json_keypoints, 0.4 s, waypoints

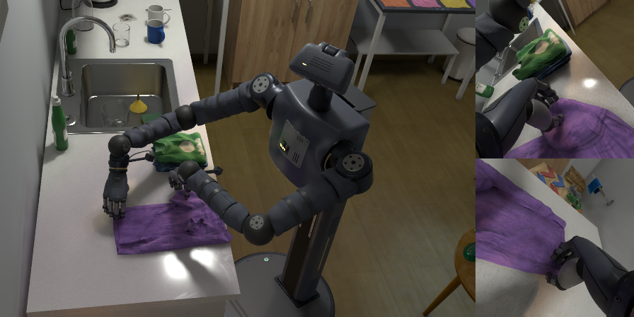R 619 -224 16, 0 0 -100, 51 86 0, 28, tips 15 25 124, 21 69 125, 4 69 125, -12 68 121, -28 69 109. L 387 -205 16, 0 1 -100, 31 95 1, 32, tips 15 -24 124, 21 -71 125, 4 -71 125, -13 -69 122, -28 -71 110. Base. Camera 1119 978 1434, -47 -58 -66, -83 54 11
{"right": {"points": [618.3, -224.9, 135.6, 606.4, -245.3, 15.5, 631.3, -203.7, 15.7], "thumb": [15.2, 25.3, 124.0], "index": [20.7, 68.8, 125.3], "middle": [4.3, 68.7, 124.8], "ring": [-12.5, 67.8, 121.5], "little": [-28.0, 69.4, 109.4]}, "left": {"points": [386.8, -205.8, 136.3, 394.6, -180.4, 16.5, 378.5, -229.8, 16.2], "thumb": [15.2, -24.2, 124.1], "index": [21.1, -70.8, 125.1], "middle": [3.9, -71.4, 125.1], "ring": [-12.7, -69.4, 121.8], "little": [-27.7, -70.9, 109.7]}, "base": [0.0, 0.0, 0.000]}

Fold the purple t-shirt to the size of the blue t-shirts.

{"right": {"points": [620.8, -221.1, 131.2, 615.6, -229.6, 11.2, 625.9, -212.5, 11.2], "thumb": [16.8, 48.4, 117.0], "index": [20.7, 54.6, 121.6], "middle": [4.3, 61.2, 122.6], "ring": [-12.5, 62.4, 121.5], "little": [-28.0, 63.6, 109.4]}, "left": {"points": [388.6, -203.7, 132.8, 391.4, -193.4, 12.8, 385.2, -212.5, 12.7], "thumb": [16.7, -47.5, 117.8], "index": [20.1, -57.2, 122.4], "middle": [3.9, -62.2, 123.2], "ring": [-12.7, -64.3, 121.8], "little": [-27.6, -65.2, 109.7]}}
